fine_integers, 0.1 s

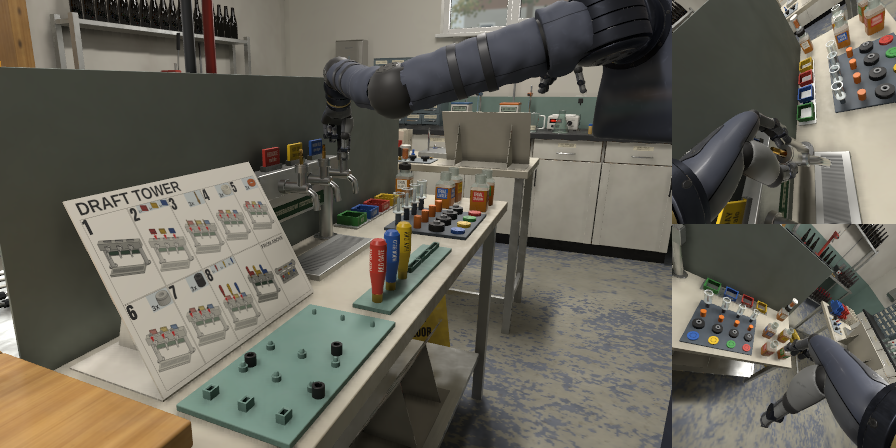R 420 -379 1226, 0 0 -100, 100 0 0, 96, tips 15 -12 123, 21 106 124, 4 106 125, -13 107 122, -28 104 102. L 697 189 1069, 0 0 -100, -77 63 0, 31, tips 15 -22 125, 24 -68 125, 6 -69 125, -10 -40 58, -22 -40 52. Base. Camera -282 1060 1233, 73 -63 -26, -65 -76 0
41983,-37938,122622,-22209,-22207,8,9600,1495,-1204,12306,2111,10564,12424,395,10632,12533,-1254,10668,12163,-2815,10436,10223,69742,18945,106851,-13434,28379,3,3129,1505,-2205,12472,2378,-6782,12518,645,-6886,12533,-958,-4028,5775,-2198,-4047,5232,0,0,0

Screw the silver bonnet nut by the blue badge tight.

41985,-37953,122622,-22210,-22210,7,9600,1492,-1200,12307,2112,10562,12425,393,10631,12533,-1256,10666,12164,-2816,10434,10224,69763,18823,106841,-19011,25005,12,3877,1499,-1941,12381,2376,-7234,12516,645,-7340,12533,-958,-4029,6125,-2098,-3948,5531,1,3,2
